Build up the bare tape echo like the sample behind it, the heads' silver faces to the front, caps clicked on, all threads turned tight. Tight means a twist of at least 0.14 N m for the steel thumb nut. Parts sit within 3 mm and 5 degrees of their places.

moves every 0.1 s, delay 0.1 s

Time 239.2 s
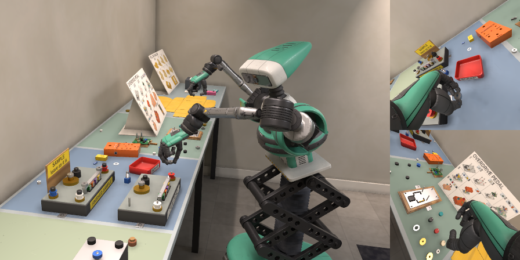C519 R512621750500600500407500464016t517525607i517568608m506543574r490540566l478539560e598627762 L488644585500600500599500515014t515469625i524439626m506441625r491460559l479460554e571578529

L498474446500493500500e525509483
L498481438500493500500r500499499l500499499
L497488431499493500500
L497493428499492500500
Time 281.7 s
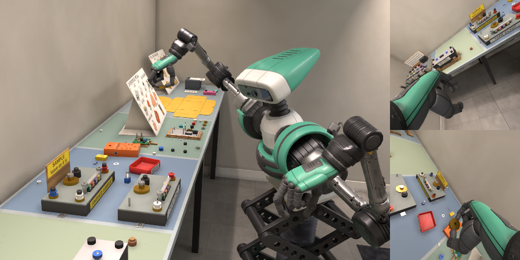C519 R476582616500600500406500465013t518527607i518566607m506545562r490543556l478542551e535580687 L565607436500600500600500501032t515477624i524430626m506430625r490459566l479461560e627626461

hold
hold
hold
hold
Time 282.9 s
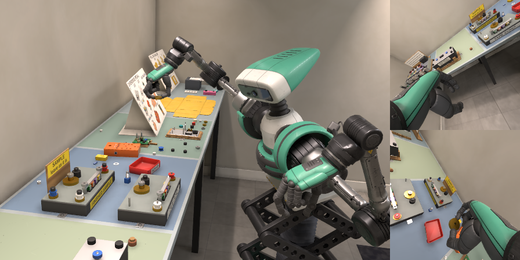C519 R473590596501600500410501457013t518527607i518566607m506545562r490543556l478542551e527577678 L566607436500600500600500501032t515477624i524430626m506430625r490459566l479461560e627626461

R492528435499490501500e476498459
R492527434499490501500e478500457
R492528434499490500500e479503453
R492528434500490500500e481507450
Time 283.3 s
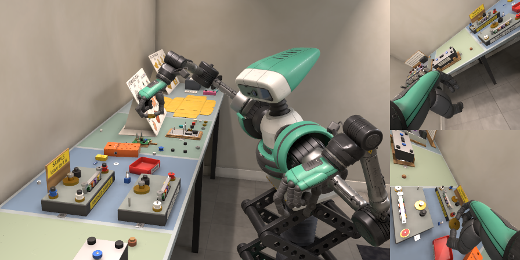C519 R469600571500600500416500446013t518527607i518566607m506545562r490543556l478542551e518576662 L565606436500600500600500501032t515477624i524430626m506430625r490459566l479461560e627626461

R491528434499489501500e483510447
R491528434499489501500e487512445
R491529435499490501500e491514443
R492531437499491501500e495516443
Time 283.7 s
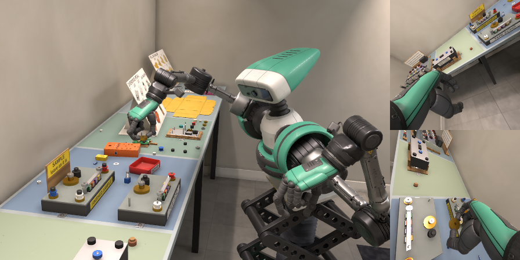C519 R465612545501600500425501434013t518527607i518566607m506545562r490543556l478542551e510579641 L565607436500600500600500501032t515477624i524430626m506430625r490459566l479461560e627626461

R493535441499491501500
R493538446499492501500
R494540456500493501500
R495540467500495501500
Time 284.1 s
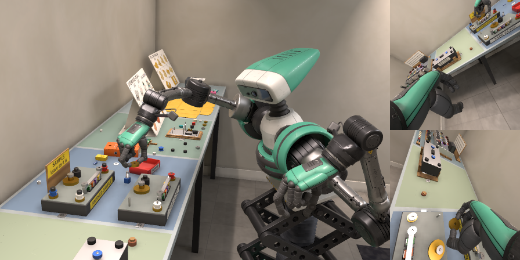C519 R462626521501600500434501425013t518527607i518566607m506545562r490543556l478542551e509587618 L565607436500600500600500501032t515477624i524430626m506430625r490459566l479461560e627627461

R497534480499497501500
R498527490499498501500
R498517497e499513498
R499509500e499508501
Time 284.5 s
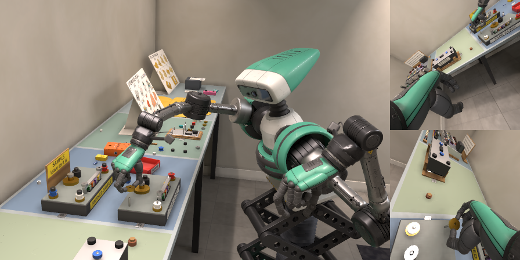C519 R461640511500600500438500422013t518527607i518566607m506545562r490543556l478542551e510596608 L565607436500600500600500501032t515477624i524430626m506430625r490459566l479461560e627627461

Re499504501
R500501500
hold
hold
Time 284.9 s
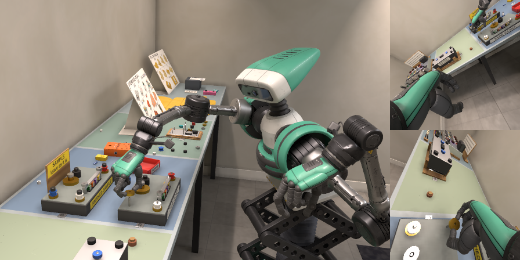C519 R461642511500600500438500421013t518527607i518566607m506545562r490543556l478542551e510598608 L566607436500600500600500501032t515477624i524430626m506430625r490459566l479461560e627626461

R500499501
hold
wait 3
R501501500
R501503499501500501500
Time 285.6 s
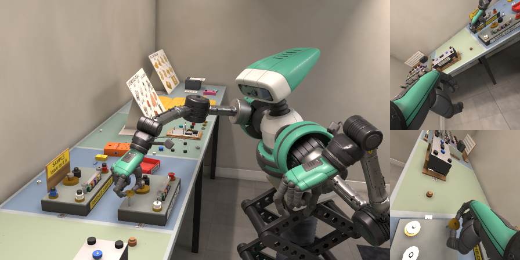C519 R460642511500600500438500421013t518527607i518566607m506545562r490543556l478542551e510599608 L565607436500600500600500501032t515477624i524430626m506430625r490459566l479461560e627626461

hold
R500503500
R500503501
R500503501
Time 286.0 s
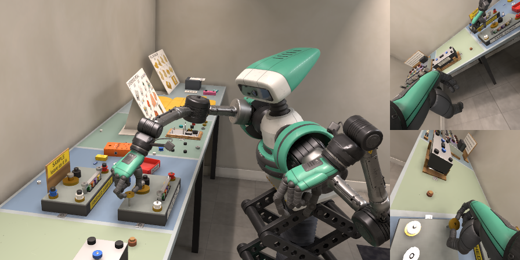C519 R460643511499600501438500421013t518527607i518566607m506545562r490543556l478542551e510599608 L565607436500600500600500501032t515477624i524430626m506430625r490459566l479461560e627626461

R500503500
R501503500
R501502500
hold
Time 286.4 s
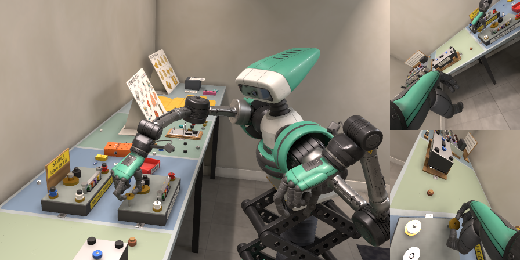C519 R460645511499600501438500421013t518527607i518566607m506545562r490543556l478542551e509600608 L565607436500600500600500501032t515477624i524430626m506430625r490459566l479461560e627626461

hold
R501499500
R500498500
R500497500
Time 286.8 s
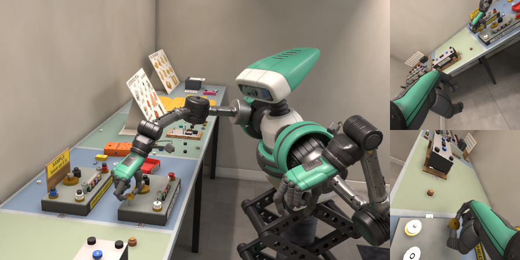C519 R460645511499600501438500422013t518527607i518566607m506545562r490543556l478542551e509600608 L565607436500600500600500501032t515477624i524430626m506430625r490459566l479461560e627626461

R499497500501500500500
hold
hold
R500501500
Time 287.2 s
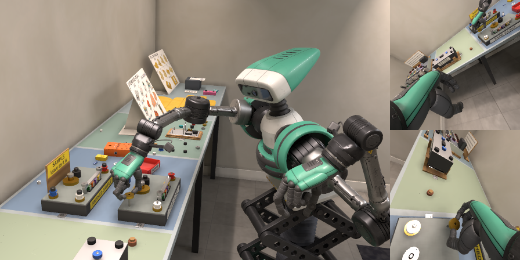C519 R460644511499600502438501422013t518527607i518566607m506545562r490543556l478542551e510599607 L566607436500600500600500501032t515477624i524430626m506430625r490459566l479461560e627626461

hold
R500503501
R501503500
hold
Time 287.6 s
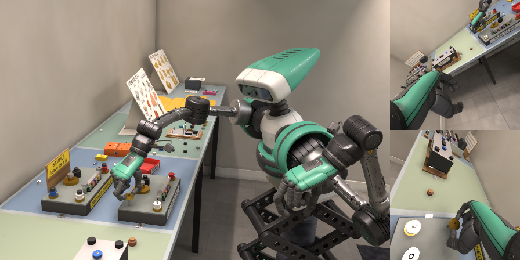C519 R460645511499600502438501421013t518527607i518566607m506545562r490543556l478542551e510600607 L565607436500600500600500501032t515477624i524430626m506430625r490459566l479461560e627626461

hold
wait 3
R500499501
R500498501
hold
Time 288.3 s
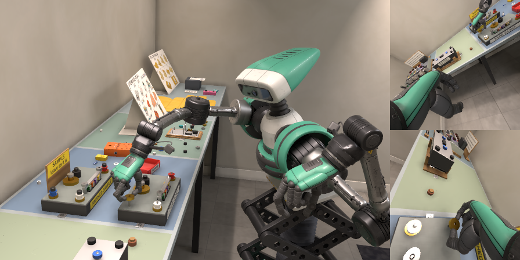C519 R460646511499600502438501421013t518527607i518566607m506545562r490543556l478542551e510600607 L565607436500600500600500501032t515477624i524430626m506430625r490459566l479461560e627626461

hold
hold
R500504500
R501509500
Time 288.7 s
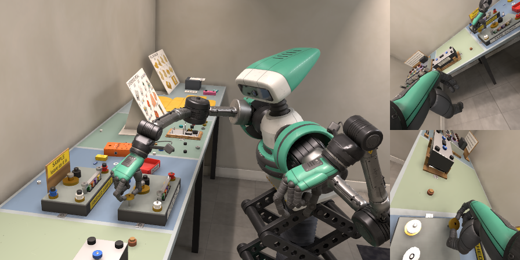C519 R460645511499600502438501421013t518527607i518566607m506545562r490543556l478542551e510600607 L565607436500600500600500501032t515477624i524430626m506430625r490459566l479461560e627626461

R501512500
R500512501
R500511501
R500509501
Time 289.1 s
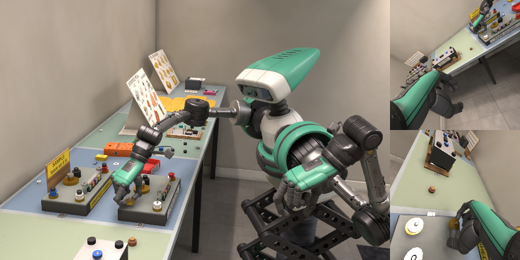C519 R460650511499600502438501421013t518527607i518566607m506545562r490543556l478542551e509602607 L565607436500600500600500501032t515477624i524430626m506430625r490459566l479461560e627626461

R500505500
hold
hold
hold
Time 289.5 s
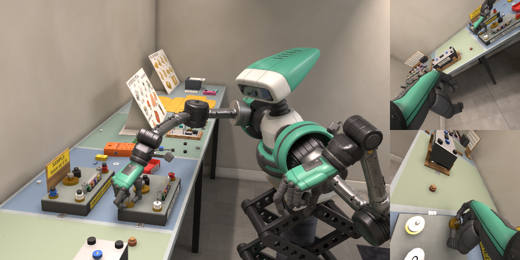C519 R460652511499600502438501422013t518527607i518566607m506545562r490543556l478542551e509603607 L565607436500600500600500501032t515477624i524430626m506430625r490459566l479461560e627626461

Rt500503499i500497499
Rt501500500i500499500
Rt500499500i500501500
Rt500498500i500502500
Rt499497500i500502499
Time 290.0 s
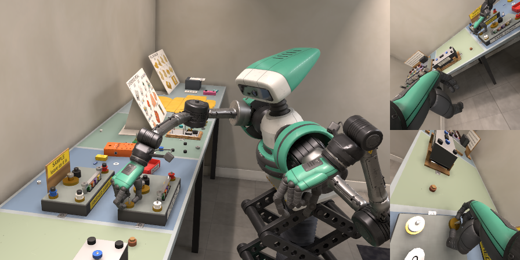C519 R460652511499600502438501421014t519527607i518567608m506545562r490543556l478542551e509603607 L565607436500600500600500501032t515477624i524430626m506430625r490459566l479461560e627626461

R500497501t499497500i500503500
R500489501t499495500i499505500m500499504r500498503l500499503
R500481500m500498507r500497504
R501474500i499503500m500498508r500499505l501498506e502486499
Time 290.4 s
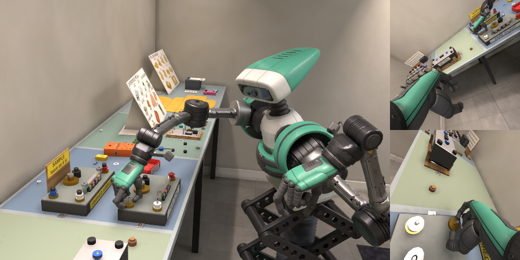C519 R460651511499600502438501422020t517523607i517570608m506545563r490543556l478541551e509603608 L565607436500600500600500501032t515477624i524430626m506430625r490459566l479461560e627626461

R501474500t499499500m500499507r500499503l501499503e502486497
R500482500m500500505e502490499
R500493500r500500502l500500502
R500499500m500501502r500500502
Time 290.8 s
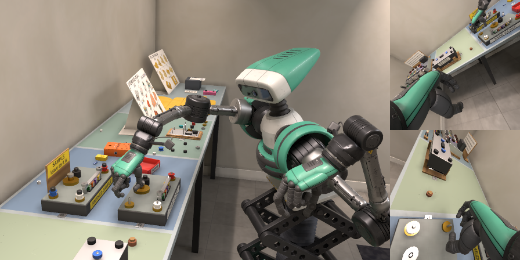C519 R460641511499600502438501422023t517520607i517573608m506543572r490540561l479540556e510598607 L566607436500600500600500501032t515477624i524430626m506430625r490459566l479461560e627626461

Rr500500502
Rr500500502l500500502
Rt500500501i500501502m500500501
Rt501495508i500508510m499501511
Rt503485516i501520517m498514535r500500501
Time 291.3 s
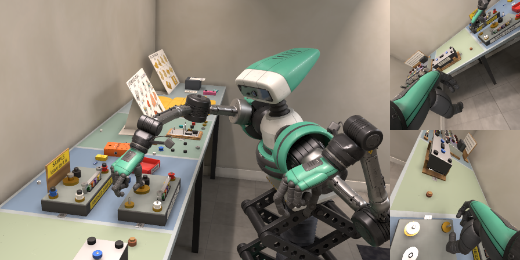C519 R460641511499600502438501421024t516520607i516573608m506544574r490540564l478539559e510598607 L566607436500600500600500501032t515477624i524430626m506430625r490459566l479461560e627627461

Rt501474515i505527514m499537547
Rt498473508i507522506m501558538r500500501l501500501
Ri506509501m502545518
Ri503505499m502527502
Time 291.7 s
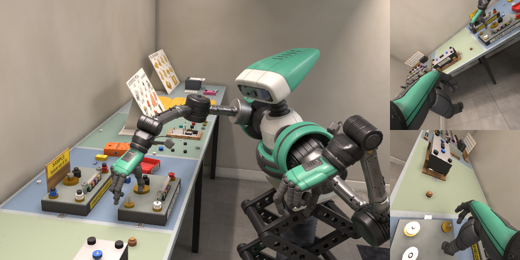C519 R460641511499600502438501421077t518496624i520601625m505576622r490540565l478539559e510598607 L565607436500600500600500501032t515477624i524430626m506430625r490459566l479461560e627627461

Rm501512500
Rm500507500
hold
hold
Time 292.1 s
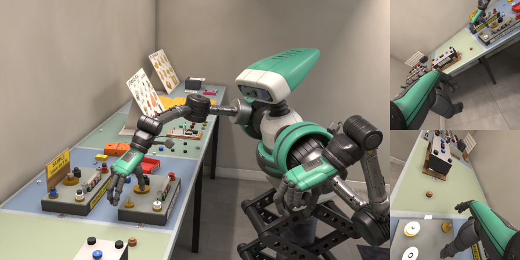C519 R460641511499600502438501421096t516488623i523606624m507605626r490541566l479539560e510598607 L565607436500600500600500501032t515477624i524430626m506430625r490459566l479461560e627627461

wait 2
R502492504t499510502i500490502m500495500
R503485510t499516502i500485502m500489500
R506483519t500516501i500485501m500488500
R509488528500499500500t500511500i500490500m500488500
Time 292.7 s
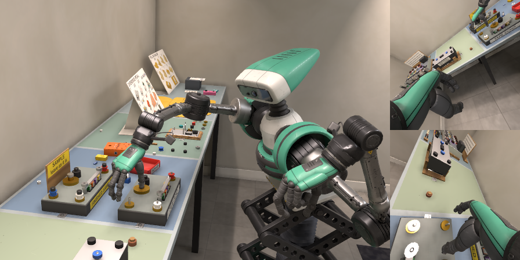C519 R461638513499600502438501421082t515499625i523594626m506599625r490541566l479539560e509596609 L565607436500600500600500501032t515477624i524430626m506430625r490459566l479461560e627627461

R514493540t500509500i500491500m500488500
R517496551500498499500t500511500i500490500m500488500e491492561
R520497560500497499500t500513500i500490500m500488500e495494568
R522498566500497499500i500490500m500488500e501497572
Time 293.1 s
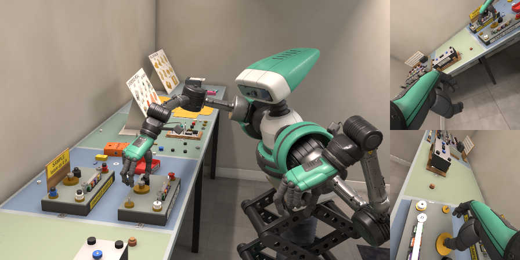C519 R467635530499600501440500420056t515512625i523582626m506584626r490541566l479539560e506593627 L565607436500600500600500501032t515477624i524430626m506430625r490459566l479461560e627627461

R524500569500497499500t500509500i500490500m500488500e507501573
R524501571500496499500t500507499i500494499m500496499l500500499e514504573
R525501572500496498500t500499500m500498500l500499500e521508571
R525500572501496498500t500500499i500498500m500499500e528509568
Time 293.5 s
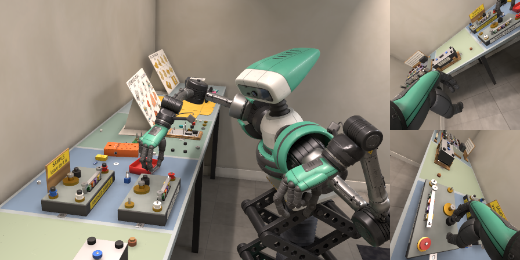C519 R477635557498600500443499418034t515523624i523572625m506573625r490541566l479539559e509593656 L565607436500600500600500501032t515477624i524430626m506430625r490459566l479461560e627627461

R525499572501496499500t501512497i500492499m500492498r500500499l500500499e536509566
R525500571501496499500t500502500i501499500m500498500r500500501l501500500
R524500571500496499500t500507499i500497499m500496499r500500499l500500499
R524500572500495499500t499495501i500504500m500502501r500500501l500500501
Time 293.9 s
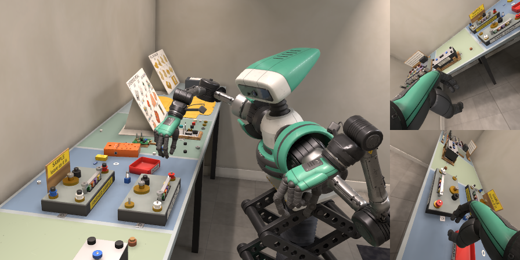C519 R487635585499600500447500415026t515528623i524568625m506569624r490540566l479539559e523597683 L566607436500600500600500501032t515477624i524430626m506430625r490459566l479461560e627626461

R524500572500495499500i500502501
R525500572501496499500
R525500572501496498500t500498501
R524500572501496498500
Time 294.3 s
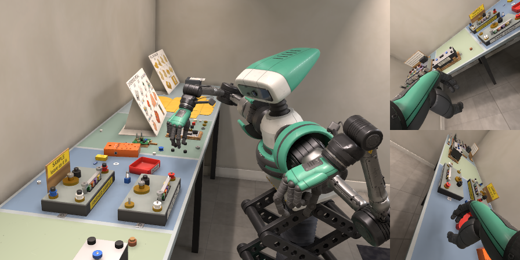C519 R497635613499600500452499412031t515524624i524570626m506570625r490540566l478539560e549605702 L566607436500600500600500501032t515477624i524430626m506430625r490459566l479461560e627626461

R524501572500496499500e572520513
R524502571500496499500e568523505
R523506568500496499500e563522499
R521512563500497499500e555518494
